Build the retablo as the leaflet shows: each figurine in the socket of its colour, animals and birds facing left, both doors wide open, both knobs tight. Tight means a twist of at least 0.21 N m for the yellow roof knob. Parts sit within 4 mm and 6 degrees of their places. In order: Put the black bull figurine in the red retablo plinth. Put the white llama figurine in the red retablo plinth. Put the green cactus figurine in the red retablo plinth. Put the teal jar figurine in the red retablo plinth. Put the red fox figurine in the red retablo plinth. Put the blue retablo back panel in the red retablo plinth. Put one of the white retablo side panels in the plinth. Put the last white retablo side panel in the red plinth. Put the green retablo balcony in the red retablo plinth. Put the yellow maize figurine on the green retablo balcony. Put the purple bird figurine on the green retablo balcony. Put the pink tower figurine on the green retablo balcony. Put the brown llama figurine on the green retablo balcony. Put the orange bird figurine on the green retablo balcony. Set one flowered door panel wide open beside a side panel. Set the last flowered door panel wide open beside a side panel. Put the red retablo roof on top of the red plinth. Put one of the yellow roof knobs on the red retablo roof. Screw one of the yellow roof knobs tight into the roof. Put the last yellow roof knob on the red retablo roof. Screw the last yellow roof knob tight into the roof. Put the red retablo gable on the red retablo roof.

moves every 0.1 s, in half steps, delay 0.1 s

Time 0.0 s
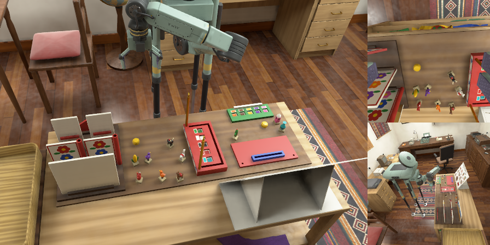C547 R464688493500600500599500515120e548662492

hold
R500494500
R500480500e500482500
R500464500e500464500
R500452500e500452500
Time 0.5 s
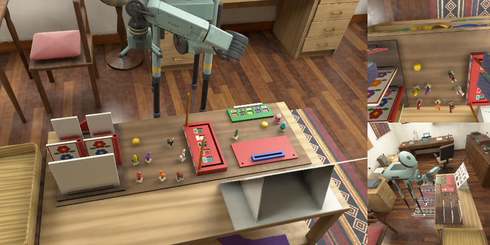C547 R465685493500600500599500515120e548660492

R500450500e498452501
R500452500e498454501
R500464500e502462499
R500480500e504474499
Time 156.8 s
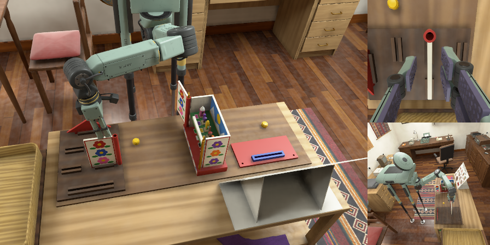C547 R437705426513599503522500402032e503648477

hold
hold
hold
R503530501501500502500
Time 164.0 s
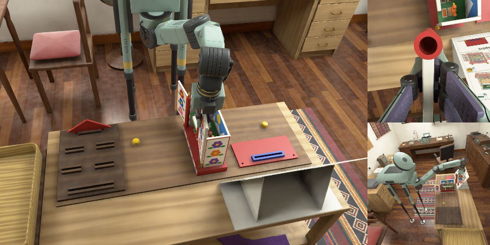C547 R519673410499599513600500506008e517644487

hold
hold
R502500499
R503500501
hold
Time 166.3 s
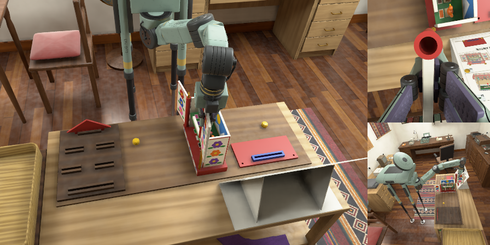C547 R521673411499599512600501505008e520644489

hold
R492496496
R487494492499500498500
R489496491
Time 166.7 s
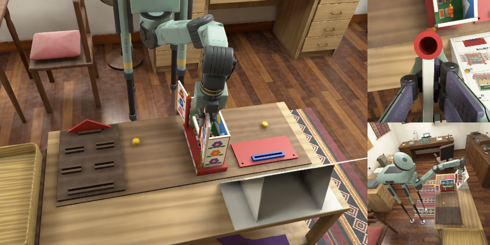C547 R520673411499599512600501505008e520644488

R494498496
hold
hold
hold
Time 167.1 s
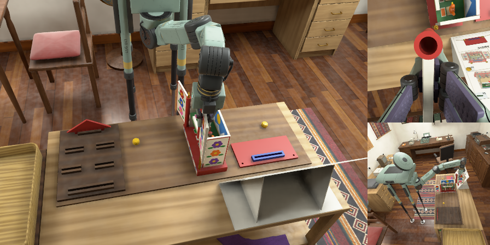C547 R519673410499599512600500505008e518644487

hold
R504500501500494500500
R509500503503490501500e496494501
R512500504503488501500e496494499
R512500504501488502500e501494502
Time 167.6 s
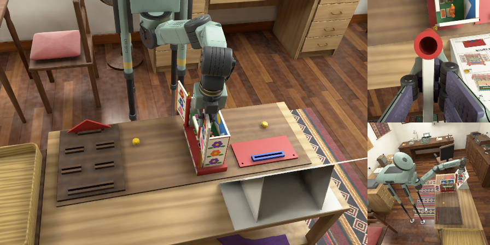C547 R521673410498599513600500510008e518644487

R510502505500488500500
R510500505500490500500
R510500505
R509502508
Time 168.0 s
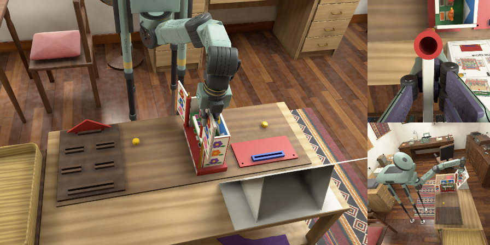C547 R523673411497599513598501517008e518643488

R508504506
R506504504
R505508503
R503510501
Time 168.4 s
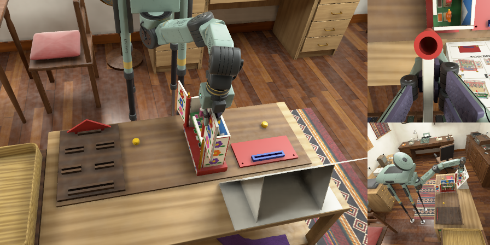C547 R524674412497599513598501517008e520643489

R500512500
R500512500
R500512500
R500510500
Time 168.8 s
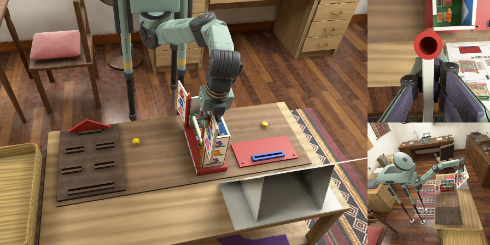C547 R525677412497599513598501517008e523644491

R500512500
R500512500
R499510498
R500510500
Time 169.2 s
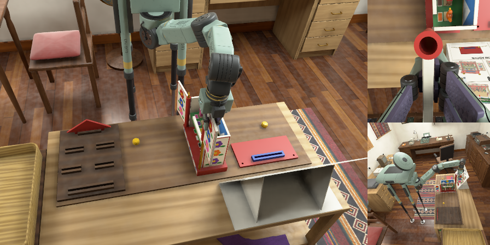C547 R525679412497599513599501517008e524644491

R500510500
R500510500
R500506500
hold
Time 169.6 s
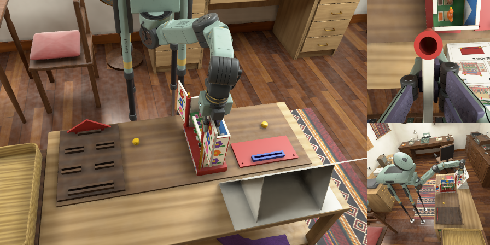C547 R524681412497599513598501517008e525645491

hold
R500508500
R500522500
R498544501500502500500
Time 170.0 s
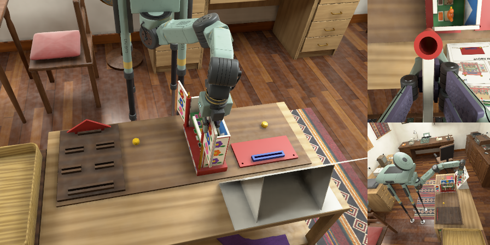C547 R525683412497599513598501517008e526646492

R497564499500504500500
R497586499500506500500
R497598499500510500500
R497602499500512500500
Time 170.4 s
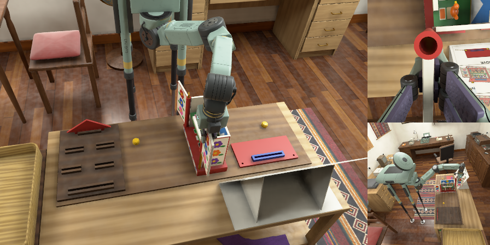C547 R524700412498599513599500513008e532651493

R496594499500512500500e522532503
R498580501500508500500e516524503
R498566501498506501500
R498548501
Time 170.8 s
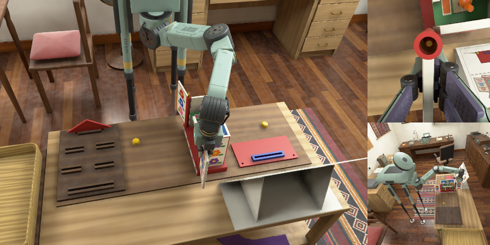C547 R524716412499599513600500507008e535656494

R500532500
R500518500500500500500
R500510500
hold
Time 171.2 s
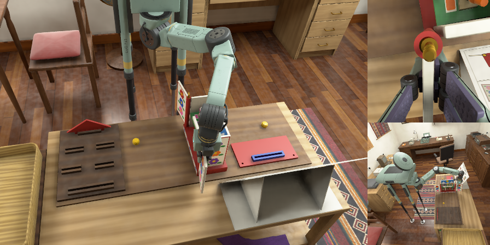C547 R523722412499599513600501505008e537659494

hold
R500500500500500500514
hold
hold
hold
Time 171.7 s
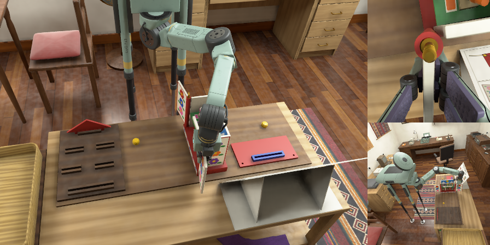C547 R523723412499599513600501505011e537660494

hold
hold
R500498500
R500484500
R500466500
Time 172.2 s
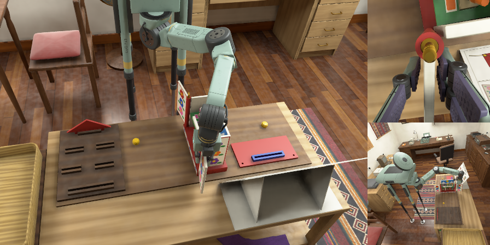C547 R523723412499599513600501505022e537660494

R500438500
R500416500
R504412501500496500500
R515424506500490500500
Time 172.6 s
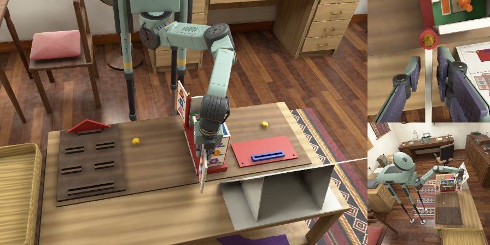C547 R523711412499599513600501505022e535655494

R539454516500472500500e510490518
R564480527497454499520e532502533
R591496537495436497500
R608498544495424497500
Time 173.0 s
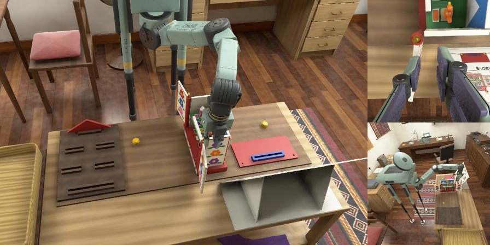C547 R531700415497599511597500524022e537652498

R615502548495420497500
R618508549497418497500
R610530545496420495500
R613552546496420495500
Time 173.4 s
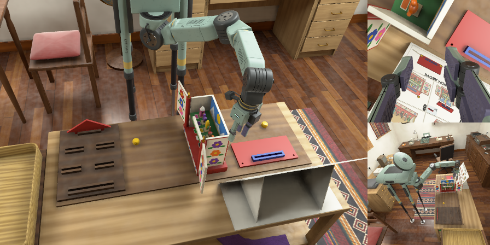C547 R554701424494600505570500572042e546652510

R605574543498426494500
R601586542498428494500e529524537
R598596541500430494500
R594596540500434494500
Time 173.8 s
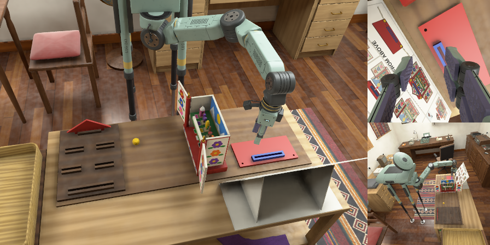C547 R576714433496600501521500598042e553656520

R576596531500446494500
R559594524501460496500
R532574513499478498500
R509546503499492498500
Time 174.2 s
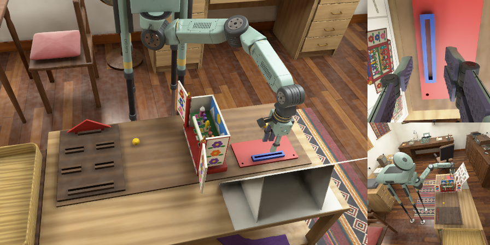C547 R592735440499600500481499598042e557665523

R500522500
R500506500
hold
hold
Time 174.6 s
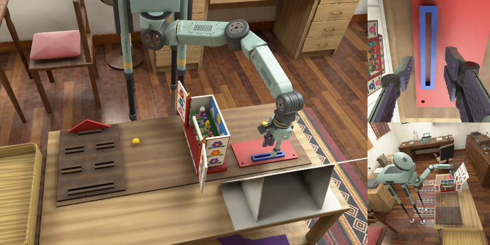C547 R594741441500600500478500597042e558668523

R499514498500502500500
R499530496
R499540498500502500500
R500536500
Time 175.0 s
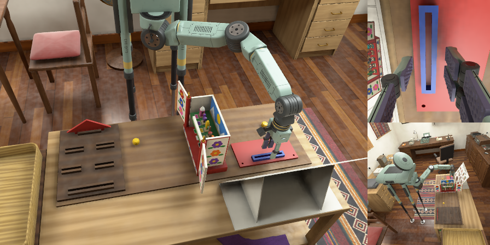C547 R594745441500600500478500598042e558669523

R500526500
R500518500
R499514498
R500510500
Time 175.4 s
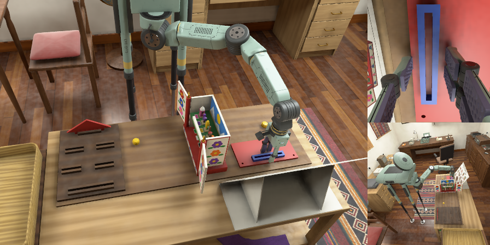C547 R594750441500600500479500598042e559672522

hold
hold
R500500500500500500460
R500500500500500500460
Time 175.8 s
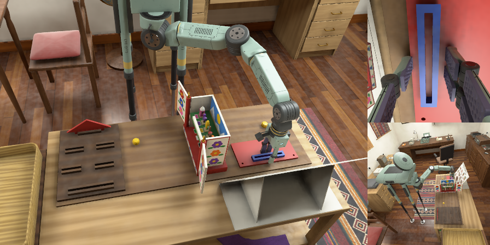C547 R594751441500600500479500598041e559673522

R500500500500500500460
hold
hold
hold
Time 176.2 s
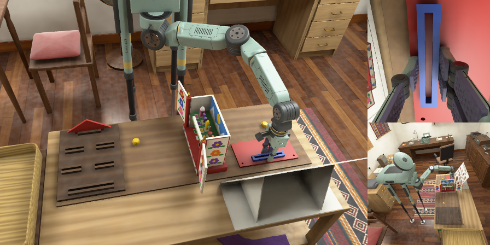C547 R594751441500600500479500598024e559673522

hold
hold
R500486500
R500466500
R500434500
